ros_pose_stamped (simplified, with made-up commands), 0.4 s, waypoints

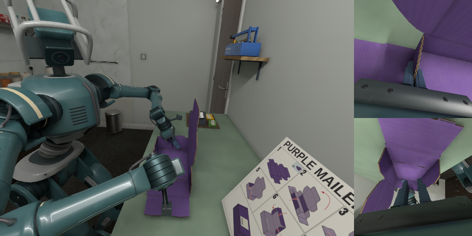R 474 -149 99, -7 75 -66, -87 -37 -32, 21. L 483 165 23, 53 5 -85, 10 -100 0, 2. Base. Camera 549 -580 469, -10 93 -36, 99 12 5
right_pose: {position: {x: 0.4741, y: -0.1490, z: 0.0990}, orientation: {x: -0.792, y: 0.451, z: 0.237, w: 0.337}}
right_gripper: {position: 0.0214}
left_pose: {position: {x: 0.4826, y: 0.1652, z: 0.0226}, orientation: {x: -0.960, y: -0.047, z: -0.276, w: 0.012}}
left_gripper: {position: 0.0024}
base: {forward: 0.0000, left: 0.0000, turn_left: 0.000}

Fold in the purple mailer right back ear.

right_pose: {position: {x: 0.5653, y: -0.1821, z: 0.0627}, orientation: {x: -0.843, y: 0.337, z: 0.192, w: 0.373}}
right_gripper: {position: 0.0000}
left_pose: {position: {x: 0.4818, y: 0.1660, z: 0.0138}, orientation: {x: -0.958, y: -0.049, z: -0.283, w: 0.014}}
left_gripper: {position: 0.0014}
base: {forward: 0.0000, left: -0.0001, turn_left: 0.000}
